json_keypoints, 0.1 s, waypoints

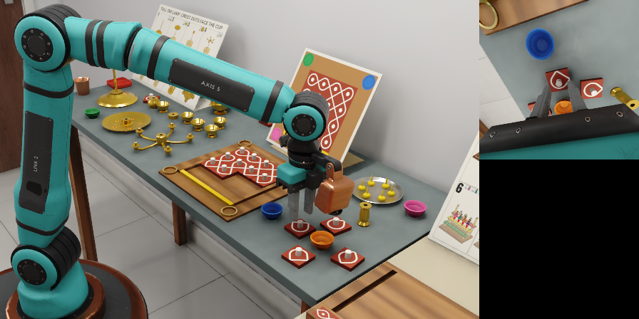R 536 -452 52, 0 0 -100, 99 11 0, 32. Camera -83 -1249 703, 45 76 -46, 86 -51 0
{"arm": {"points": [536.3, -452.2, 172.0, 510.4, -454.7, 52.0, 562.5, -449.2, 52.1]}}

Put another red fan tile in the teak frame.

{"arm": {"points": [536.0, -451.8, 168.7, 510.3, -455.1, 48.6, 562.3, -449.1, 48.8]}}
